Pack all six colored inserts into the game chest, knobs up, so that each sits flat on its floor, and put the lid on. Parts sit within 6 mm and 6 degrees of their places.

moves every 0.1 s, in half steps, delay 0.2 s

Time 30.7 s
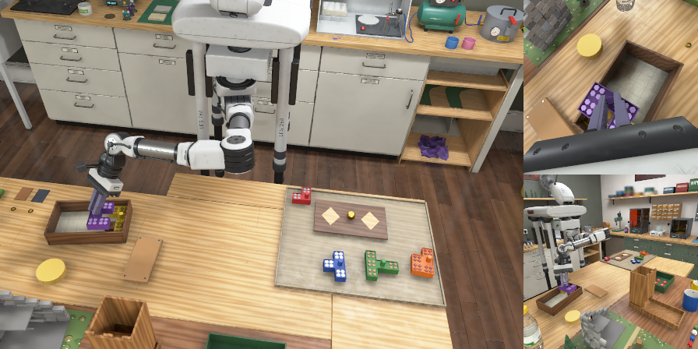C543 R381761486459582461430499571013e492702486

R497514503
R499518501499502499500
R500528500
R500534500500500500500
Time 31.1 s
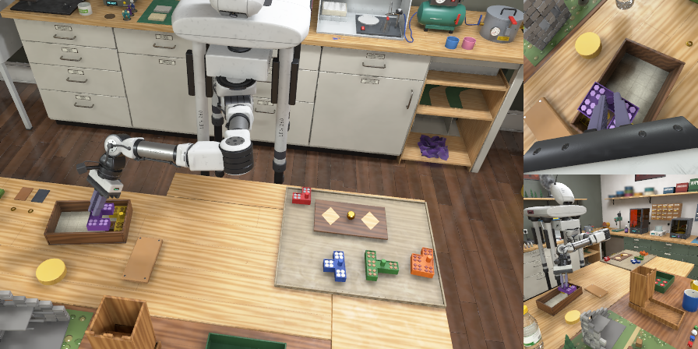C543 R380764487459582461430499571013e491704485

R500532500
R500526500
R503526500
R503526500
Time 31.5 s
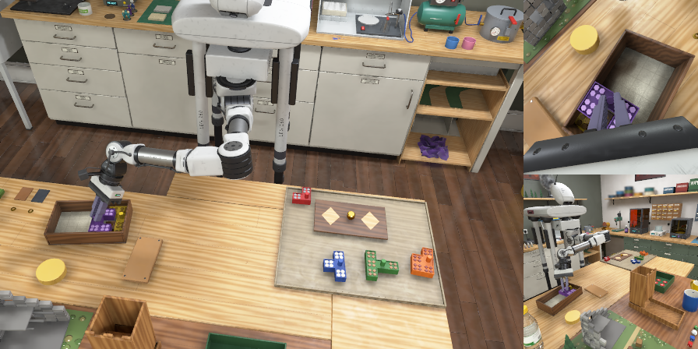C543 R380771487459582461430499571013e490707485

R503522500
R503516500
R503508500
R503504500
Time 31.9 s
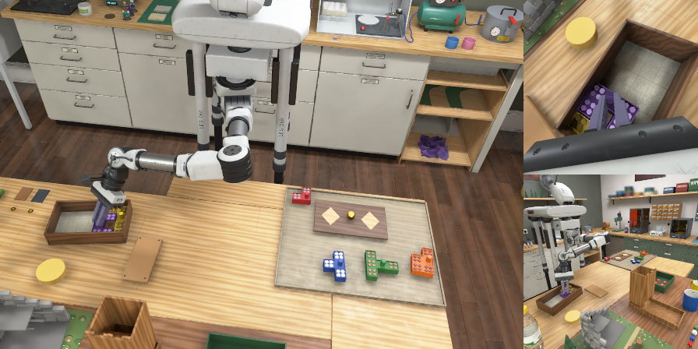C543 R381775487459582461430499571013e490710484

hold
hold
hold
R500502500500500500510
hold
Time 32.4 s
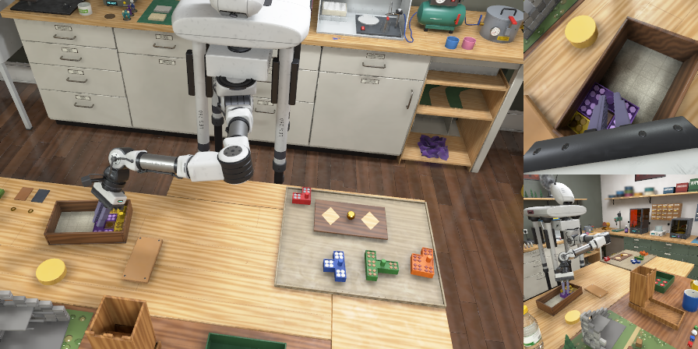C543 R381776486459582461430499571013e490710484

hold
R500502500
hold
hold
R500492500
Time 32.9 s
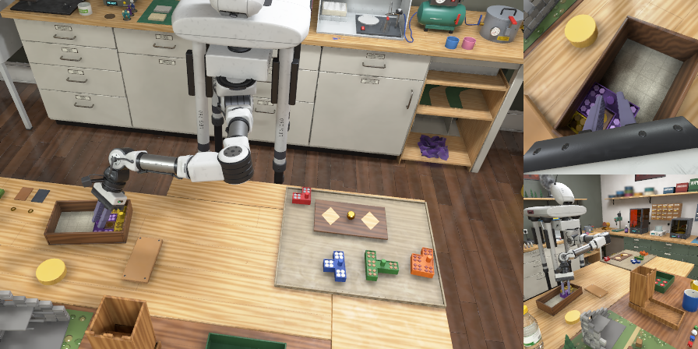C543 R381776486459582461430499571023e490711484

R500478500
R500466500
R503458500
R516460498500498500500
R535466495501496499500
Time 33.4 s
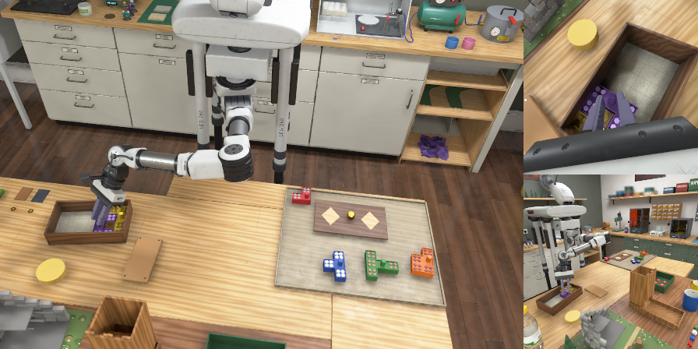C543 R381771487459582461430499571023e491707485

R561474489501492499507
R586480486500490497500e577474515
R603484480501486496500e591476521
R611490479504484496500e601480528
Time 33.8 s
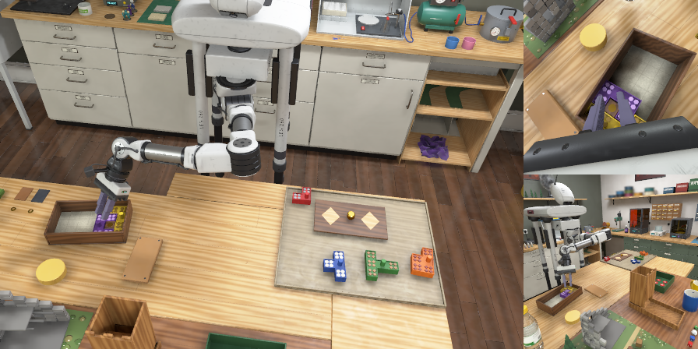C543 R390764485461583459427499568023e503703487

R614496479504482496500
R616498481504482496500
R616498481504480496500
R616500481504480496500
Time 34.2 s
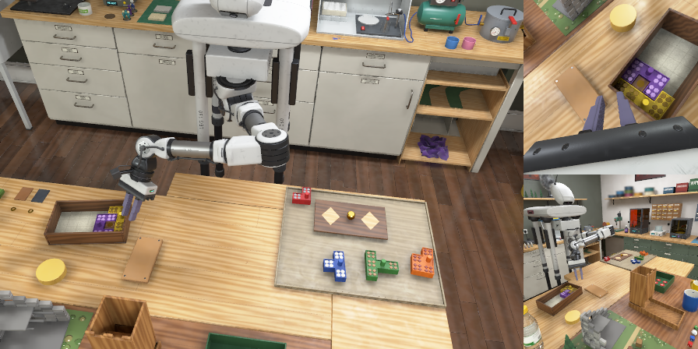C543 R413762481468584457420500559023e524700494

R616500481504480496500
R616502481504478496500
R616500481504476496500
R616500481503476494500
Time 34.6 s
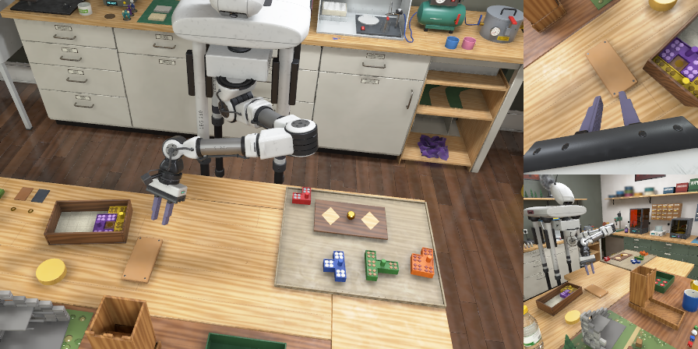C543 R438762476477586455412501547030e544699506

R617500479503476494500
R618502481503476494500
R617500482503476494500
R616500481501474496500e550492578
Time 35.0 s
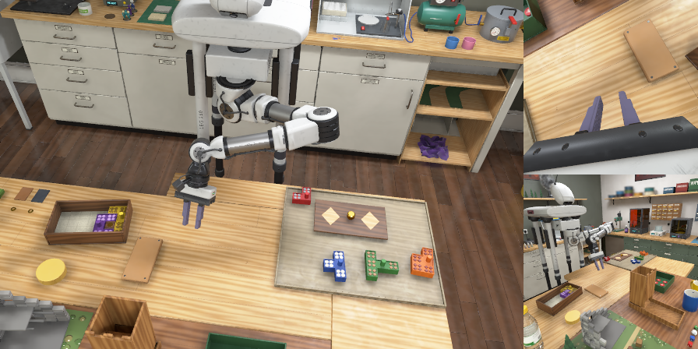C543 R462762472488588454405503531030e559699522

R616500481501474496500
R617500479500474494500
R616500481499474496500
R616500481497476497500
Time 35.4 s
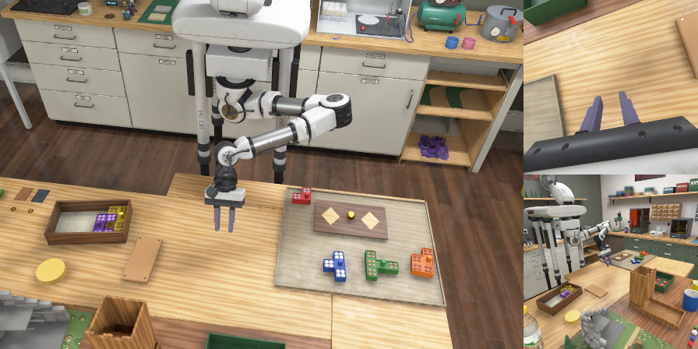C543 R487762468499589454401505514030e568698538

R617500482497476497500
R616500481497476497500
R616502481497476497500
R616502481496476499500
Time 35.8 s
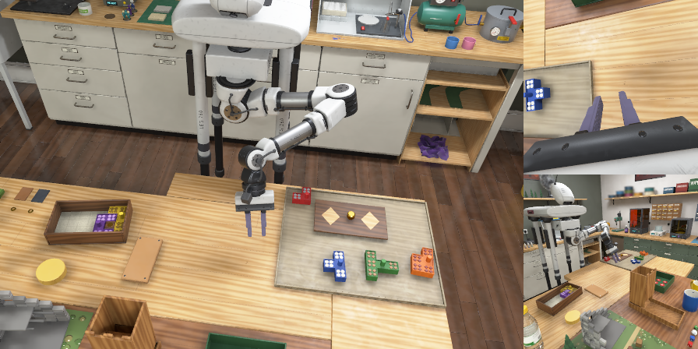C543 R511762463509588453400508495030e574699552

R616500481496476499500
R614498482496478499500
R614500482496480501500
R614502482496480501500
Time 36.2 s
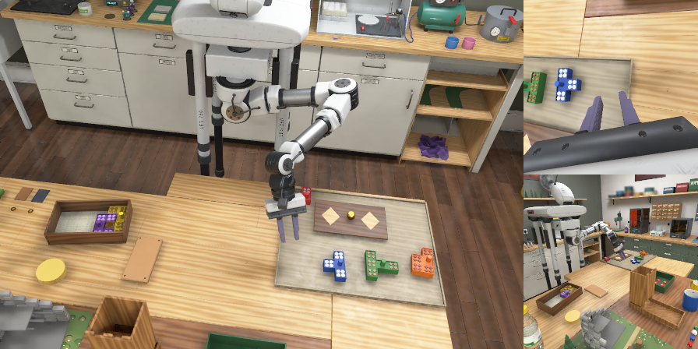C543 R535762459517586453403508478030e576702562

R614502482496480501500
R613500481496482501500
R613500481496482501500e503510511
R613502481494484503500e501508504
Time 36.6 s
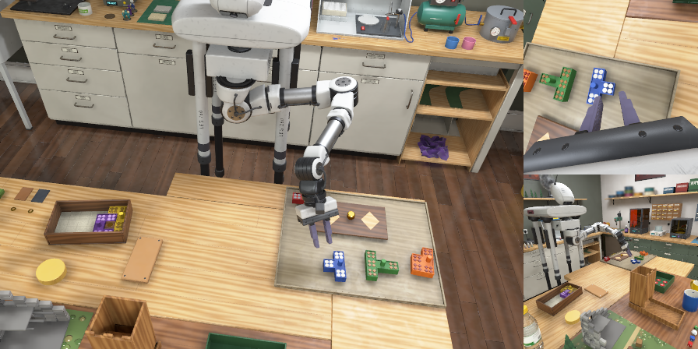C543 R559762454523585453407505464030e577705567

R611504482494484503500e503516500
R610506484497486503500
R599508484497488503500
R583510486497490503500
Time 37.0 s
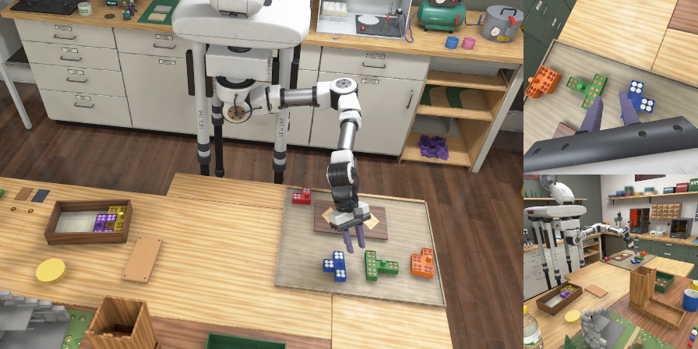C543 R583763450526585454411502454030e578708567

R561512489
R538514492500496500500
R520512497
hold
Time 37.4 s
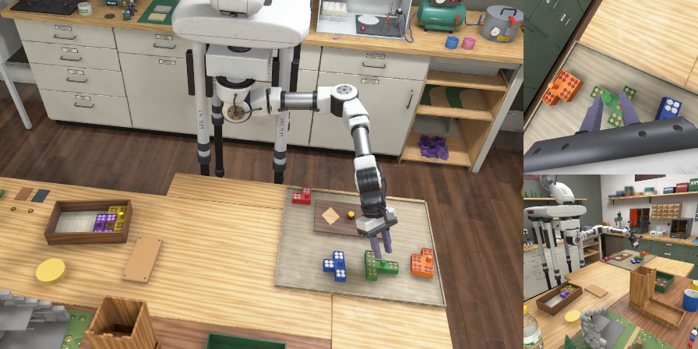C543 R598765447527585454414500449030e578711565

hold
hold
hold
hold
R496510501
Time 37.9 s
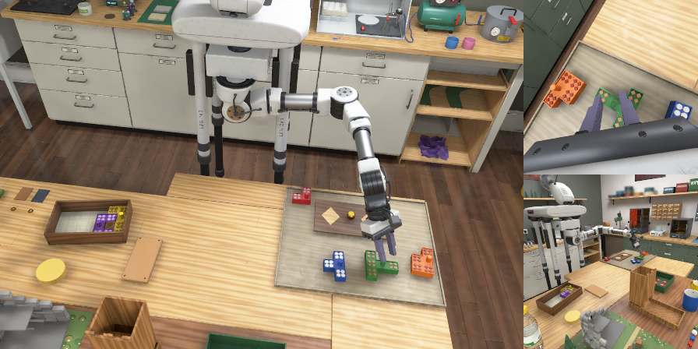C543 R600766447528585455415500448030e578712564

R493522504499500499500
R496532504
R497534503
R497530500
R497522500
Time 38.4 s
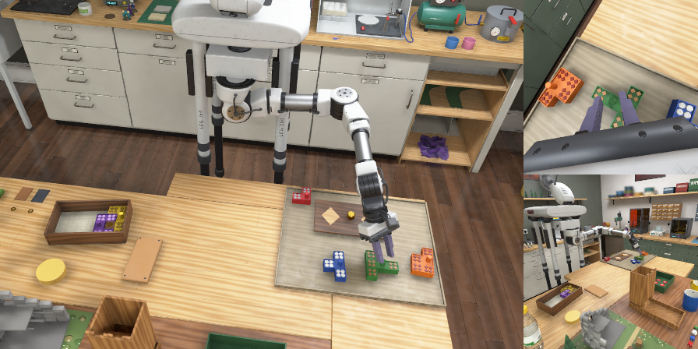C543 R600770448528584454415500448030e578714565

R500512500
hold
hold
R500500500500500500470
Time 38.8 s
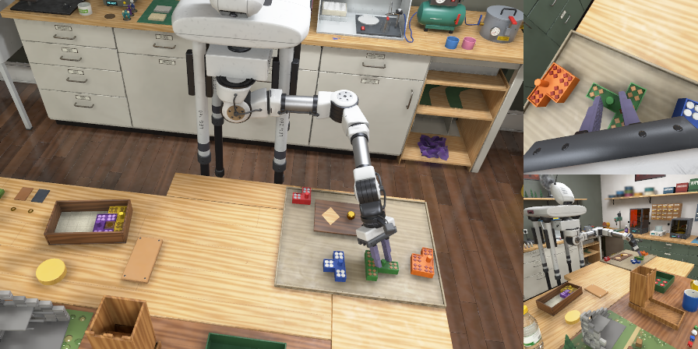C543 R599775448528584454415500448030e579716565

hold
hold
hold
hold
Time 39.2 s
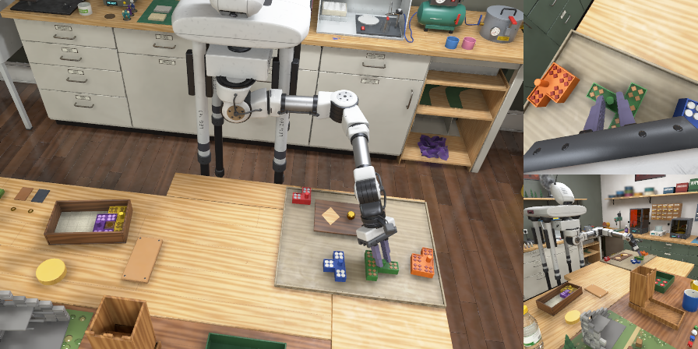C543 R599775448528584454415500448013e579716565

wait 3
R500486500
R499470499
R497454500
R490448502500502500500
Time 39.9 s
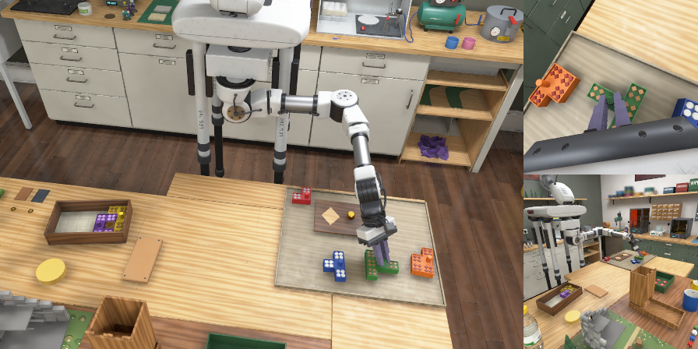C543 R599772448528584454415500448013e578715565

R472448503500504500500
R448456502500506500500
R421464504500510500500
R403474506500512500500
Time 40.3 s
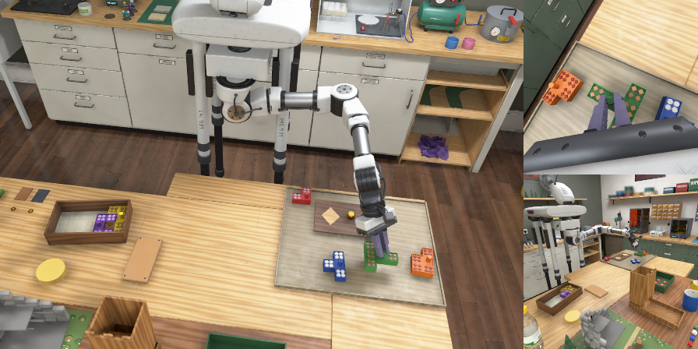C543 R595763448527584453414500450013e578711566

R391482509500514503500
R388490509500516503500
R387494511500518500500
R386496509500518500500
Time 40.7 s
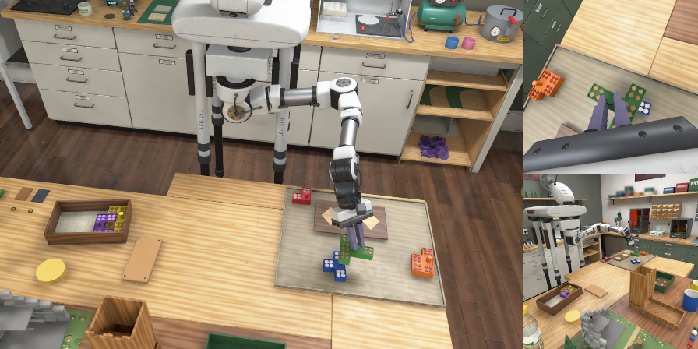C543 R572758450522584451409500459013e577705568

R386498509500518500500
R387500511501520501500
R387500514501520501500
R386500515500520503500
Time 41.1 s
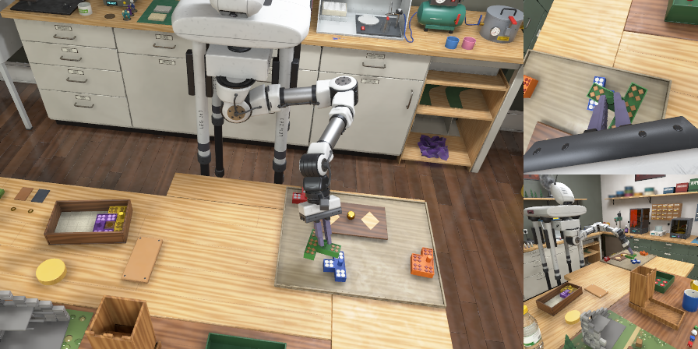C543 R548758453516584448404500472013e577703565

R386500515499522501500
R386500515500522500500
R387498516500522500500e488488455
R387498516500524500500e486484454
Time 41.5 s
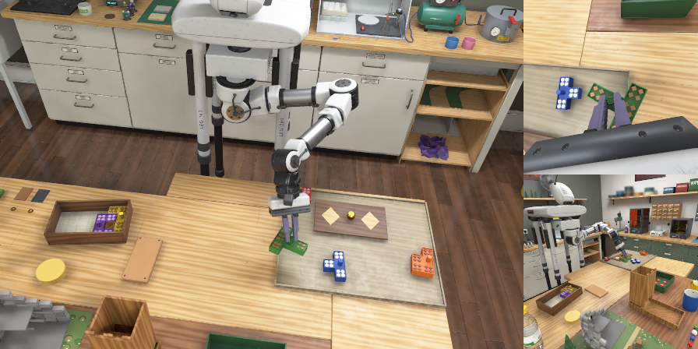C543 R524758457507584446401500486013e576702559

R387500516500524500500
R386500518501524501500
R384500519500524503500
R386498521499524501500
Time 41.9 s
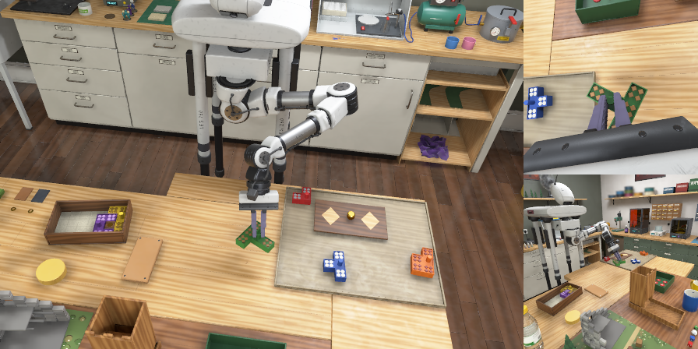C543 R500758461498584446400500504013e572699548

R387498522500524500500
R387500522500524500500
R387500522501524501500
R387500522501524501500
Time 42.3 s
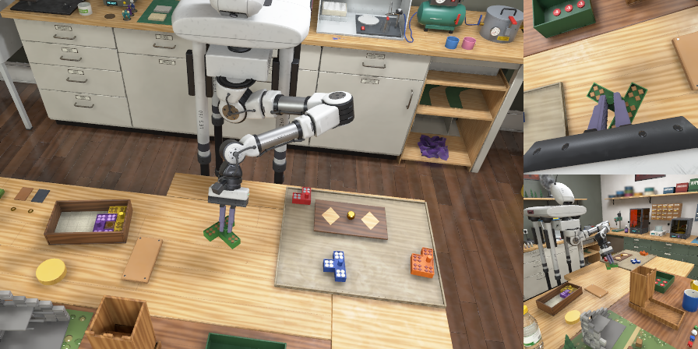C543 R476757465489584447402500521013e565698532

R387500525499524501500
R387500525499524501500e433488425
R386500526500522500500
R389498526500522500500
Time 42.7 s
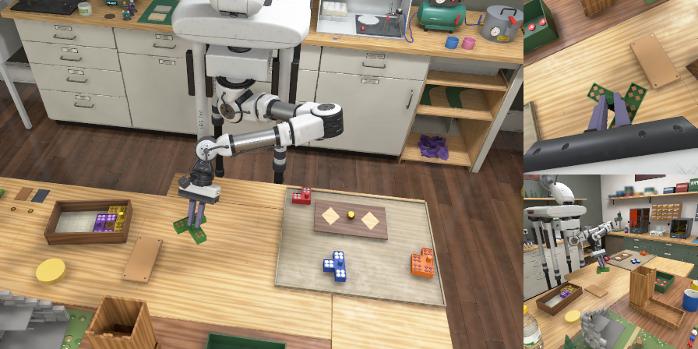C543 R452758471479584450407500537013e553697516

R387498528500522500500
R390498528500522503500
R389500529500520503500
R389500529500520500500
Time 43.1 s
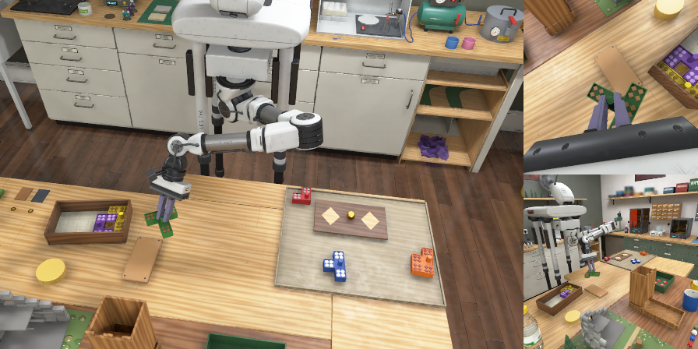C543 R429758477472584454414499551013e535696501

R389500532500520500500
R390500530500520500500
R392500532499518501500
R390502533499516501500e399502475
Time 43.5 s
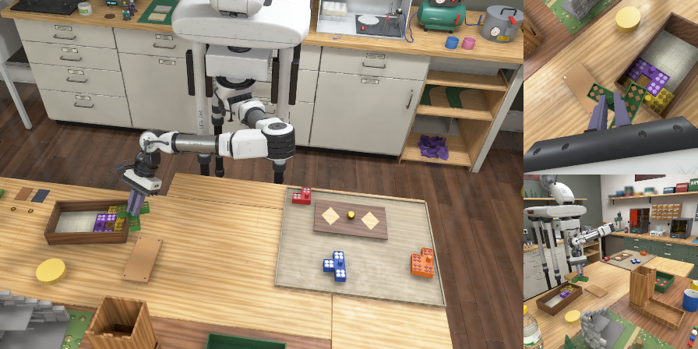C543 R406758483466584459422499563013e514697491

R393504533501516501500e396502484
R397504532501514501500
R411508529500512500500
R430510524499510501500
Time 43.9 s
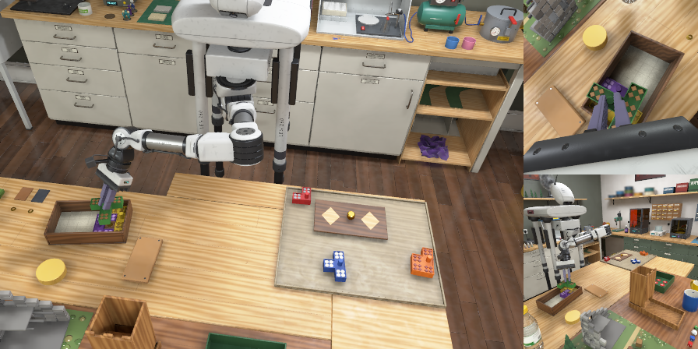C543 R383758490461584463430499571013e493697487

R454512516
R475512509500502500500
R489508503
hold
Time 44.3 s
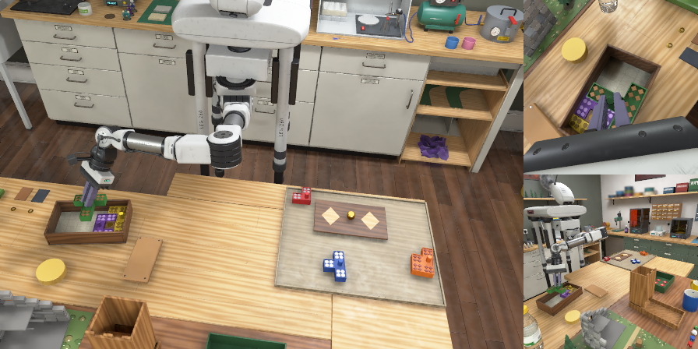C543 R372761494459584464433499574013e482700487

hold
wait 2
R499502501500502500500
R499508501
R499514501
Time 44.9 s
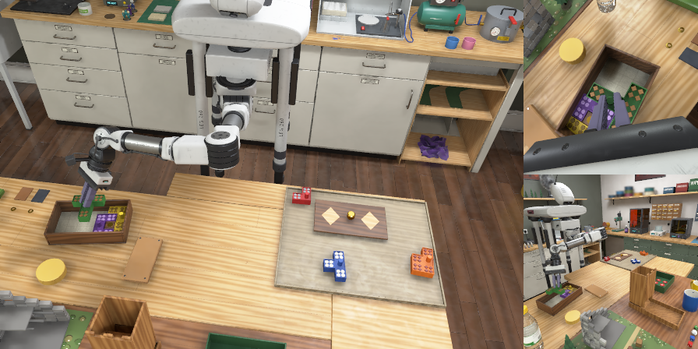C543 R372761494459584465433499575013e481700487

R500518500
R500528500
R500534500
R499532501
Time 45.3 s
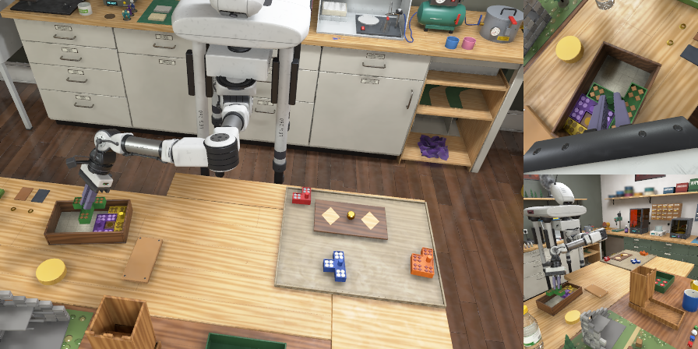C543 R372766494459584465434499575013e481702486

R501526501
R501526501
R503528503
R503524503
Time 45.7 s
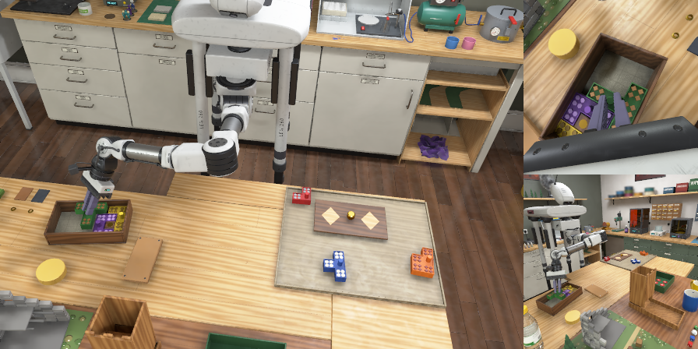C543 R372772494459584465434499575013e480706485

R501516501
R501508501
R501502501500500500500
R501502501
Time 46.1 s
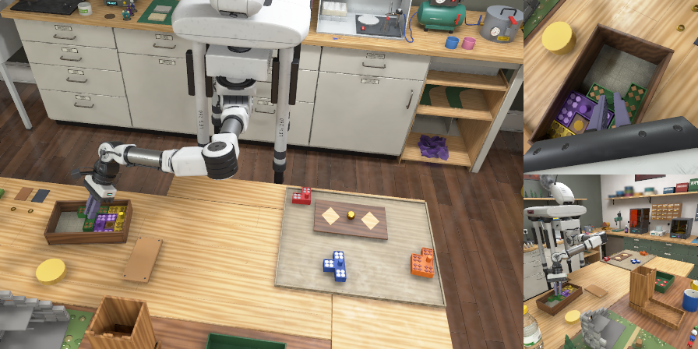C543 R372776495459584465434499575013e480708485

hold
hold
R501504501500500500510
hold
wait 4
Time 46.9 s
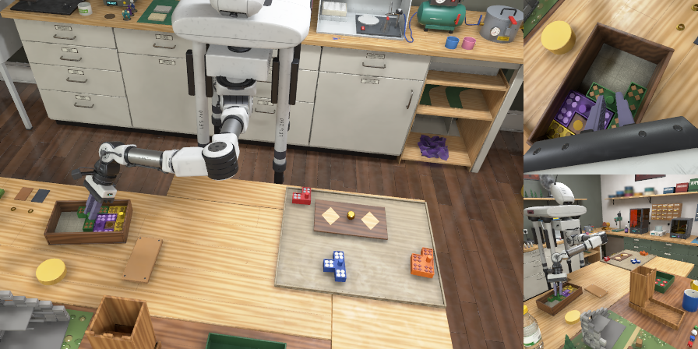C543 R372776495459584465434499575023e480708485

R499492499
R499478499
R501466499
R503458500
R514460497500498500500
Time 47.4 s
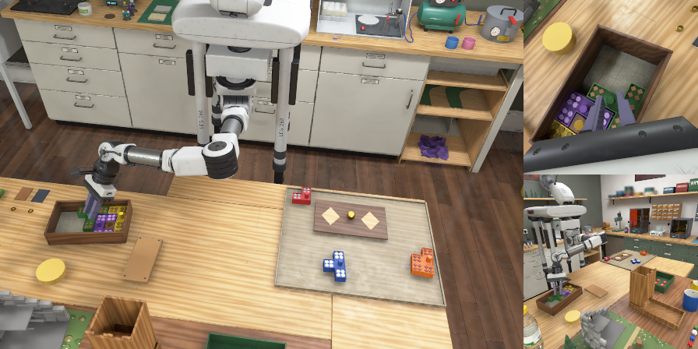C543 R372773495459584465434499575023e480706485

R532466489500496500500
R558474483500492500507e554472505
R582478479500490497500
R599484475500488497500
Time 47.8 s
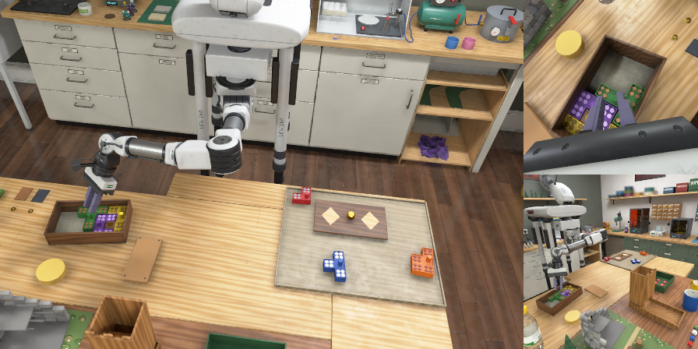C543 R377765493460584464433499574023e487701486

R607490472501484499500
R611494471501482499500
R613498472503482497500
R611500474503482497500
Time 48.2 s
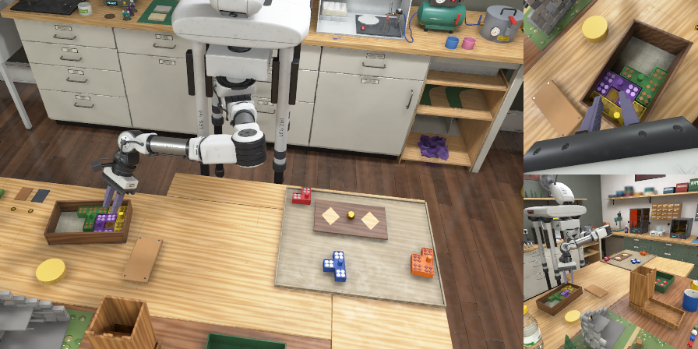C543 R398762488464584460425500567030e508697489

R611500474503480497500
R614500474501478496500
R614500474503478494500
R613500475504478496500e587490559
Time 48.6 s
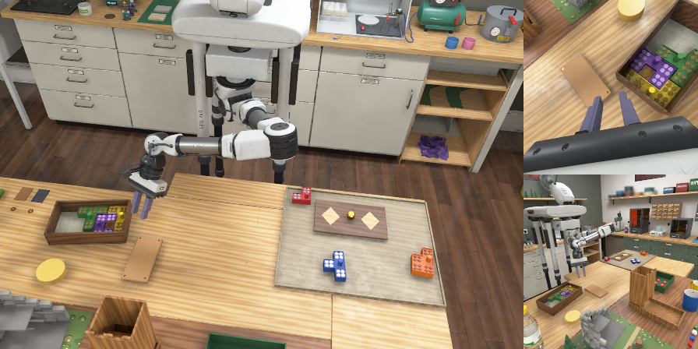C543 R421762482471586457417500556030e529696497

R614500476503478497500e588490568
R614500476503476497500
R614500476503476497500
R613502478501476496500
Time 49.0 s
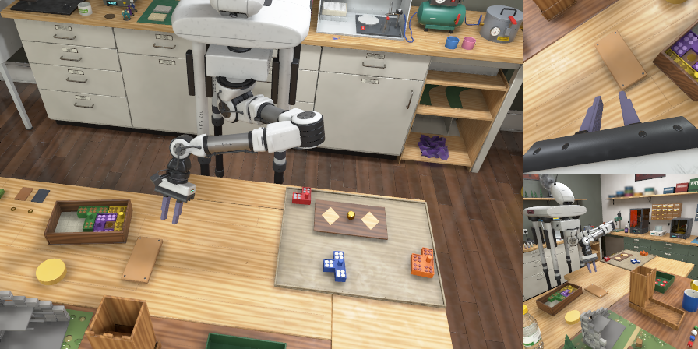C543 R445762477481587455409501542030e548695511

R614502479501476496500
R614500479501474496500
R614500479501474496500
R616500481501474496500
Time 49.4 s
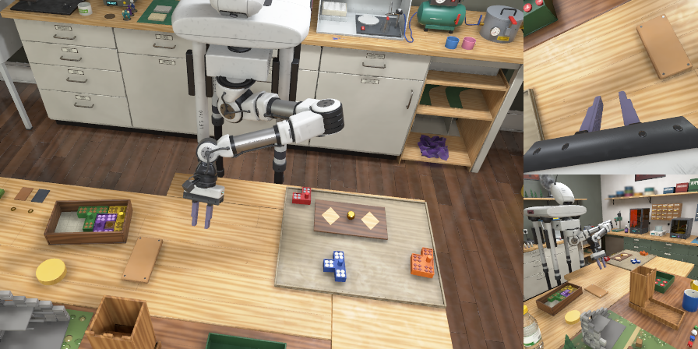C543 R469762472491588454403503525030e561695527

R616500481500474497500
R616500481500474497500
R614500482500474497500
R614500482500474497500e520496563
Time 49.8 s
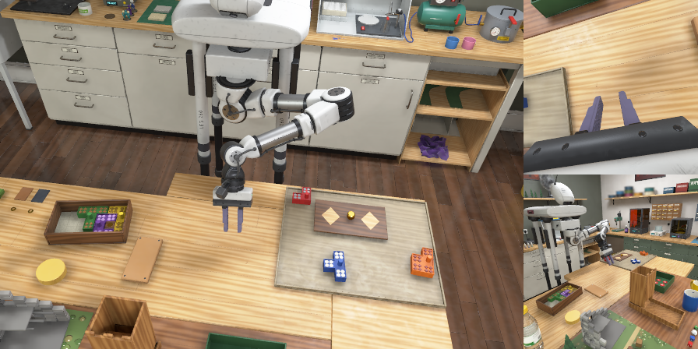C543 R493762467501588453400505507030e570696543

R616500484497474497500
R616500484497474497500
R614500485497474497500
R614500485497474497500
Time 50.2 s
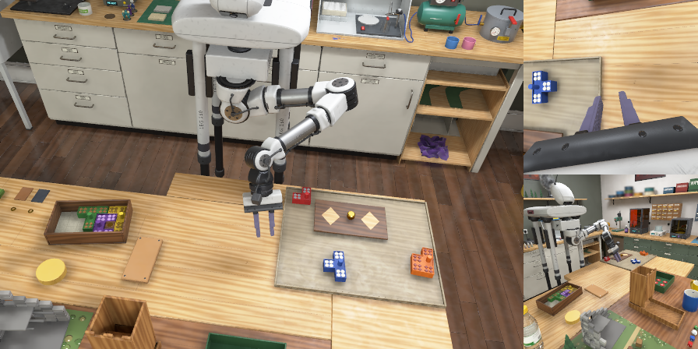C543 R517762463511588453401506488030e574696556

R613500486496474499500
R614502488496476499500
R614502488496476499500
R614500488496476499500
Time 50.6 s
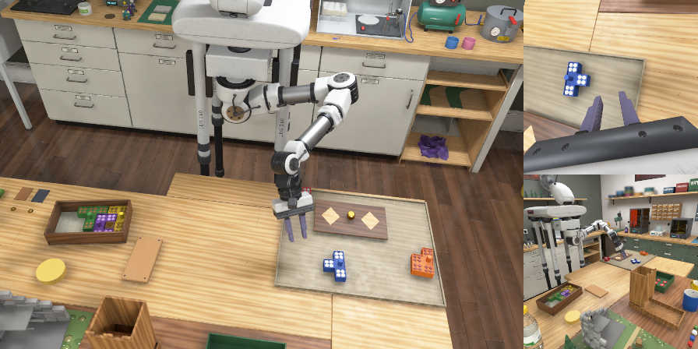C543 R541762460521587455405506469030e576698564

R614500488496478499500
R614500488496478499500
R613500489496478499500
R612500491494480500500
